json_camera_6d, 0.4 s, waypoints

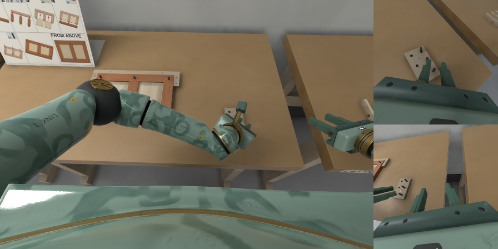R 406 -14 531, -20 -43 88, 97 -21 12, 46. L 196 -1 608, 54 -22 81, 73 60 -32, 24. Base. Camera 1469, 0 -47 -88
{"right": {"position": [0.406, -0.014, 0.531], "rotation": [-0.131, -0.881, -0.455, 0.972, -0.205, 0.117], "gripper": 0.046}, "left": {"position": [0.196, -0.001, 0.608], "rotation": [0.422, -0.766, -0.485, 0.731, 0.604, -0.317], "gripper": 0.024}, "base": [0.000, 0.000, 0.000]}

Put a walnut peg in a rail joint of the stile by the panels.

{"right": {"position": [0.406, -0.014, 0.531], "rotation": [-0.132, -0.881, -0.455, 0.972, -0.206, 0.117], "gripper": 0.046}, "left": {"position": [0.203, 0.011, 0.638], "rotation": [0.424, -0.763, -0.487, 0.728, 0.607, -0.318], "gripper": 0.024}, "base": [0.000, 0.000, 0.000]}
